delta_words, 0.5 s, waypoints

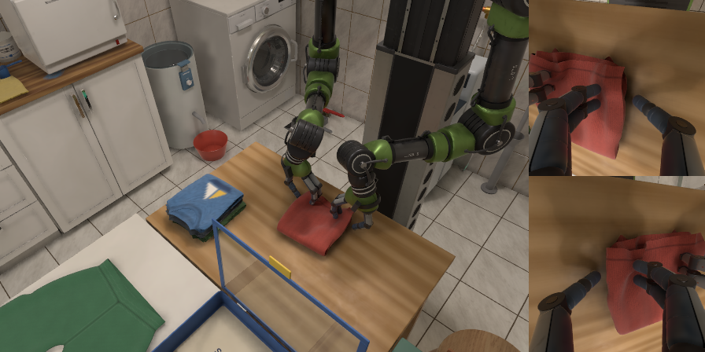R 78 876 801, 24 95 -19, 74 -30 -60, 44, tips 0 -31 146, 12 30 147, -12 30 147. L 189 876 704, -23 96 18, 75 29 -60, 43, tips 0 31 146, 12 -30 147, -12 -30 147. Base. Camera 909, -4 70 71, 100 5 0

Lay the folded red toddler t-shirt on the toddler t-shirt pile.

R right 2 down 10 near 2 tipaway 0 close 1t500499500i500500500m500500500 L left 2 down 10 away 2 tipaway 0i500500500m500500500 B500500500
